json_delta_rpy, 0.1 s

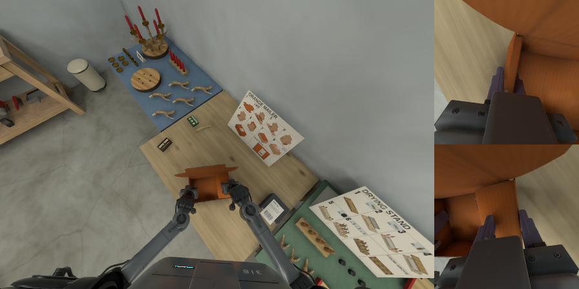R 311 -46 93, 30 22 -93, 21 -96 -16, 46. L 286 169 24, 44 8 -89, 18 -98 0, 14. Base. Camera 216 3 965, 36 2 -93, 6 -100 0

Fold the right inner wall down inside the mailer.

{"right": {"position": {"x": 2.4, "y": 2.8, "z": -6.4}, "rotation": {"roll": -1.6, "pitch": -2.1, "yaw": -0.8}, "grip": 0.48}, "left": {"grip": 0.11}}
